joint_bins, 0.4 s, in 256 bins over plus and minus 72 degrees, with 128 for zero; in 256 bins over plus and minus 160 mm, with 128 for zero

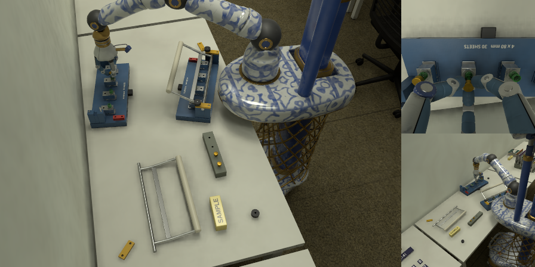R joints 18 59 -4 61 4 60 -73, 627 -213 98, 0 0 -100, 63 77 0, 10, tips 0 -13 146, 12 7 146, -11 7 146. Torso joints 574. Base. Camera 549 1009 1158, -15 -60 -78, -97 24 0

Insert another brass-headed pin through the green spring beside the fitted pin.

128 130 128 128 128 126 128 0 128 128 128 128 128 128 128 128 128 128 128 128 128
